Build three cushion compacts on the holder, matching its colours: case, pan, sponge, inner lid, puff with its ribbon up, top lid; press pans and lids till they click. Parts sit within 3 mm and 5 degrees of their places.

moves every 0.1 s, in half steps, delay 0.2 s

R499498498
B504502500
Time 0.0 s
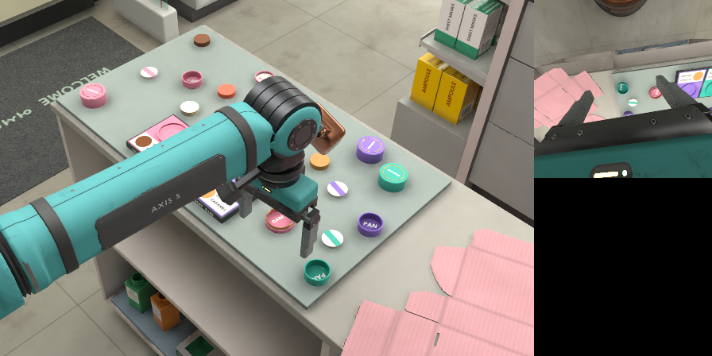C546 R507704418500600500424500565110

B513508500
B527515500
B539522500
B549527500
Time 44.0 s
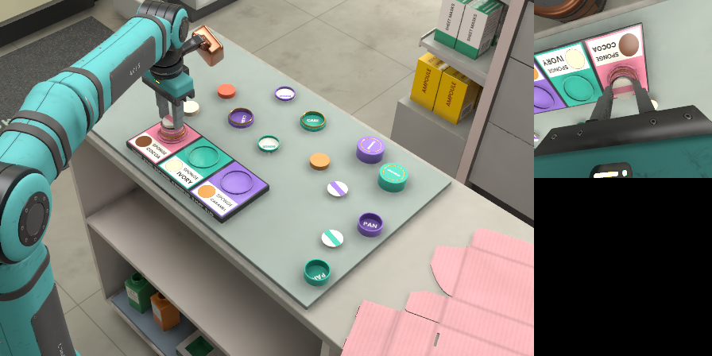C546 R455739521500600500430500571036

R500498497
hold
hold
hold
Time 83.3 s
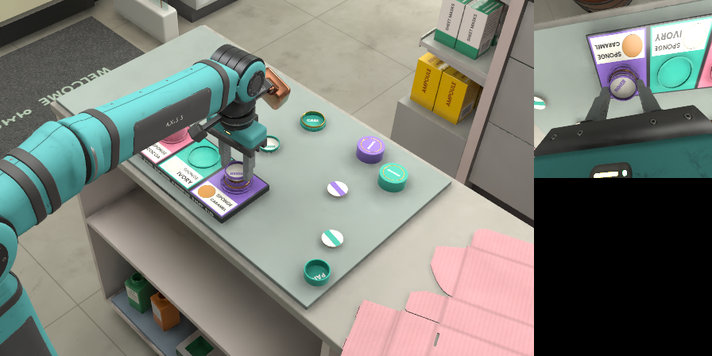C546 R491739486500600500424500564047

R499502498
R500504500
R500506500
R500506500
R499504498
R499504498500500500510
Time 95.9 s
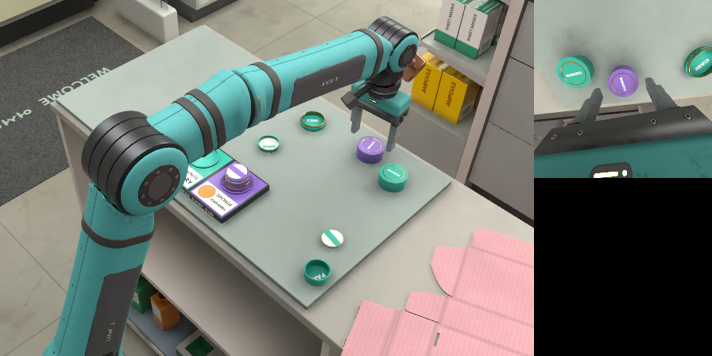C546 R560740511500600500423500564076

hold
R499512498
R498524501
R498532501
R498530501
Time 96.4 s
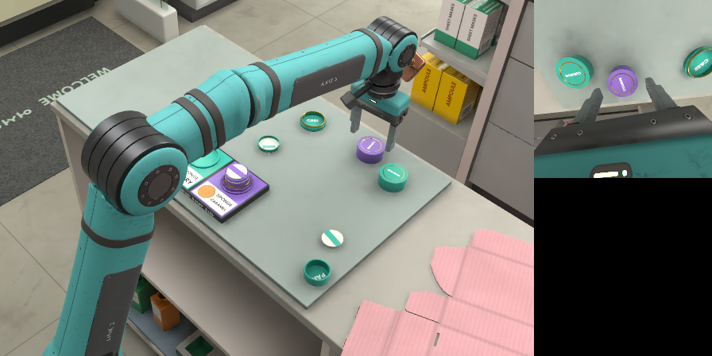C546 R560741511500600500423500564076

R499520498
R499510498
hold
hold
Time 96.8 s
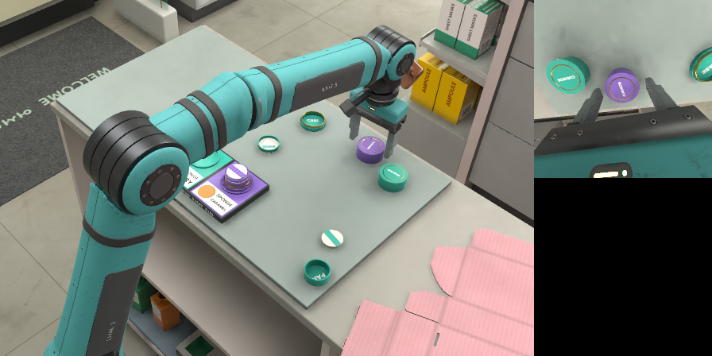C546 R560746512500600500423500564076

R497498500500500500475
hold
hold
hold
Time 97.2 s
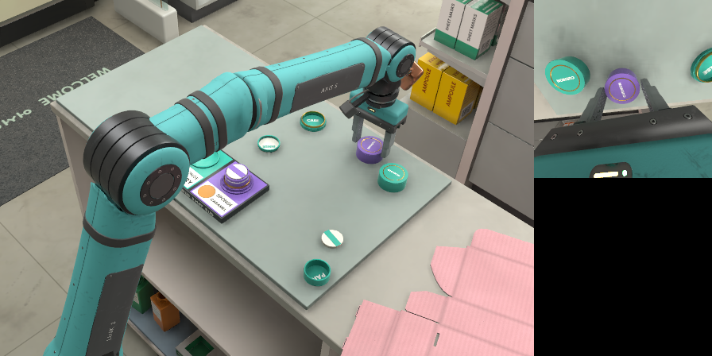C546 R560746512500600500423500564057

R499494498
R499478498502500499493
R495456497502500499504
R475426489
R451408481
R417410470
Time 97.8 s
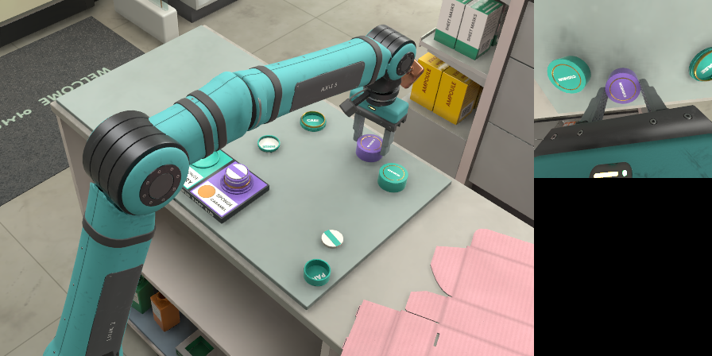C546 R560744512500600500423500564057

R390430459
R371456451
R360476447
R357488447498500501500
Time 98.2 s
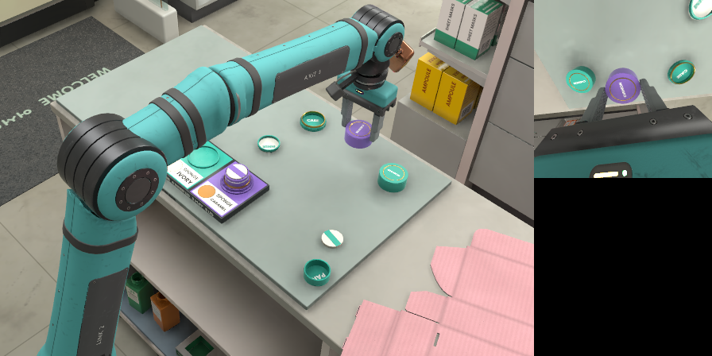C546 R550731508501600501423500564058

R356494445
R356496446
R356498446
R356498446
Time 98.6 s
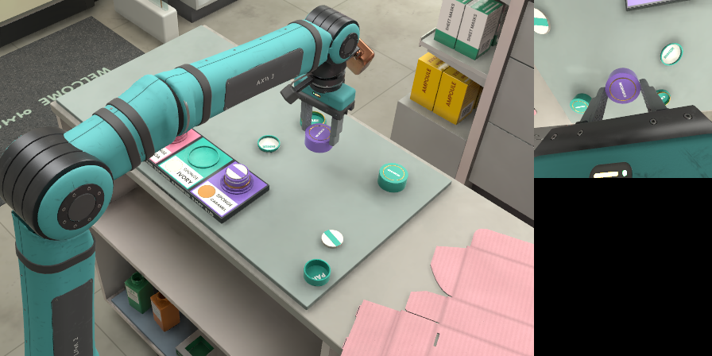C546 R531729501501600500423500564057

R360500448
R372502450
R392506458
R421510467
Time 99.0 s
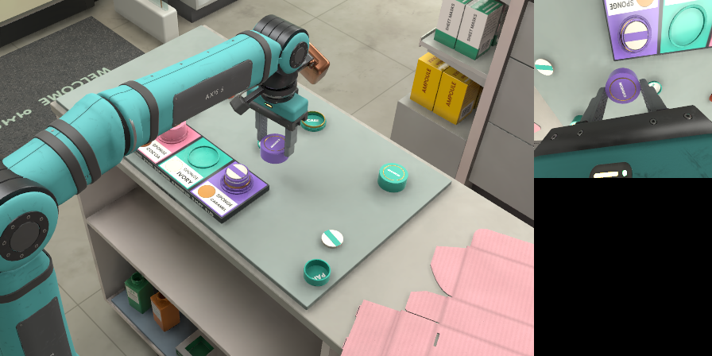C546 R506729492501600500423501564057

R448516478
R471518487
R485518494
hold
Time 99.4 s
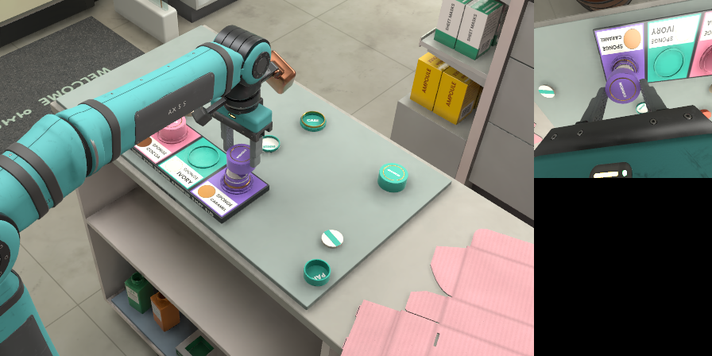C546 R492730486500600500423500564057

hold
R499500498
hold
hold
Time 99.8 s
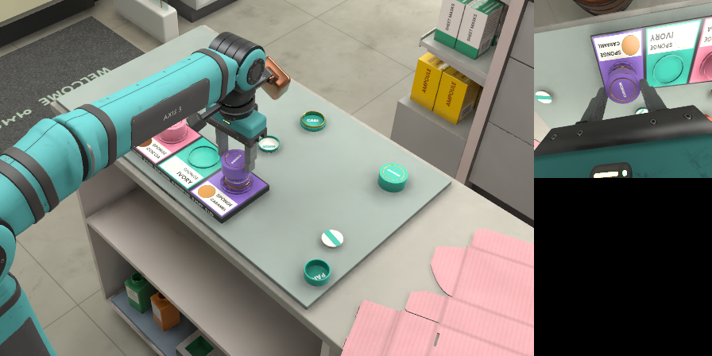C546 R490733486500600500423500564057

hold
hold
R500498497
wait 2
R502506499
R501514502
R501526502
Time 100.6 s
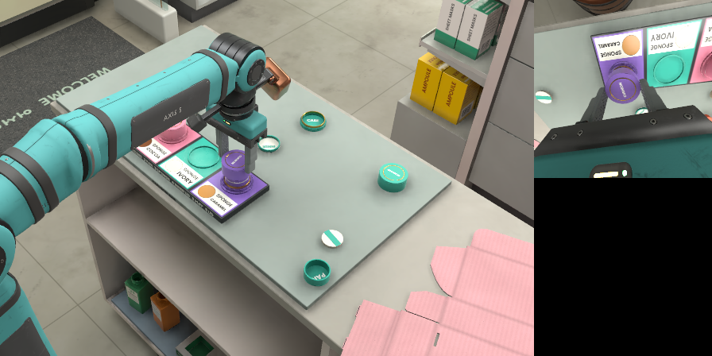C546 R491733486500600500423500564057

R500532500
R499530498
R499524498
R499514498
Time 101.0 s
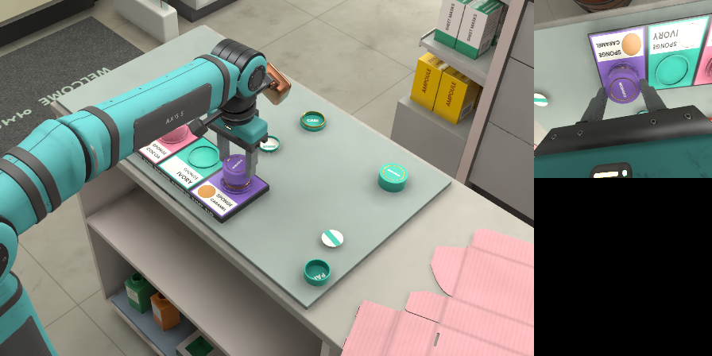C546 R491737486500600500423500564057

R499508498500500500510
hold
hold
hold
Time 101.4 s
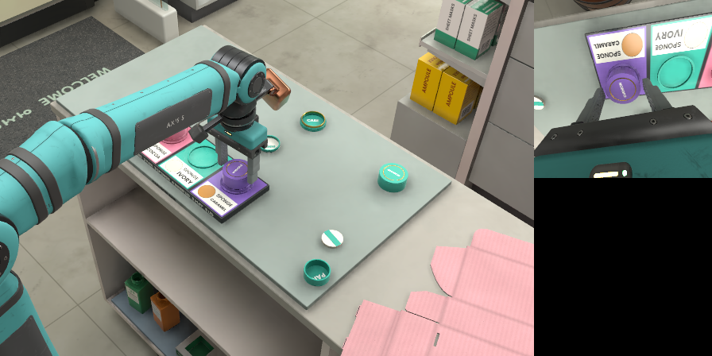C546 R491740486500600500423500564067

R499496498
R499484498
R499470498
R497470497
hold
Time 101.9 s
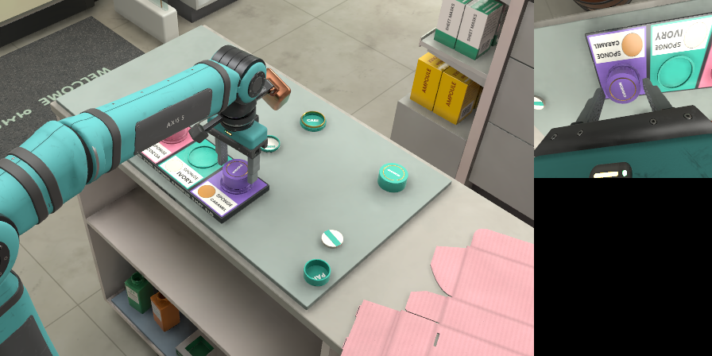C546 R491739486500600500423500564067

hold
hold
R499498498500500500473
hold
